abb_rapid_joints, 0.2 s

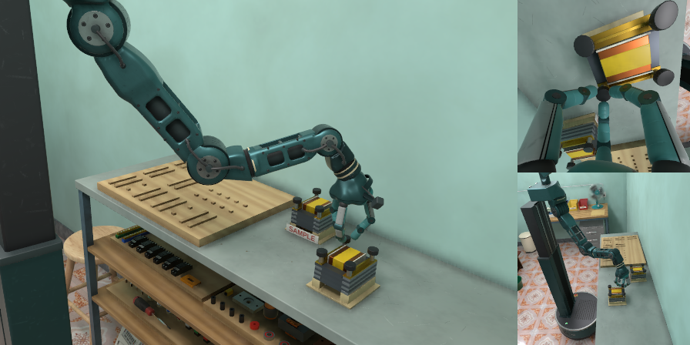R joints 30 31 76 -7 -68 -169, 537 -284 110, 0 0 -100, -75 66 0, 21, tips 0 -20 151, 16 9 151, -15 9 150. Torso joints 784. Base. Camera -315 -943 665, 61 71 -36, 77 -64 5
MoveAbsJ [30.5,31.2,76.2,-7.4,-67.8,-169.1], vmax, fine, tool0;
g_MoveTo 21.4;
Set_thumb [0.0,-20.4,151.0];
Set_index [16.2,9.4,150.7];
Set_middle [-15.4,8.9,150.2];
Set_torso [784.5];
Set_base [0.0,0.0,0.0];

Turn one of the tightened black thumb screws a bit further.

MoveAbsJ [30.5,31.1,75.7,-7.5,-67.2,-169.1], vmax, fine, tool0;
g_MoveTo 30.4;
Set_thumb [0.0,-23.7,151.8];
Set_index [20.4,11.5,152.3];
Set_middle [-20.5,11.9,152.0];
